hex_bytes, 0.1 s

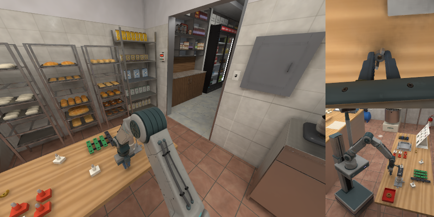R -236 668 460, 0 100 -1, 74 1 67, 17. Base. Camera 697, 0 47 89, 100 0 0

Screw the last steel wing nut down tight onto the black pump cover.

8017FC6E0800800800FFF800800800
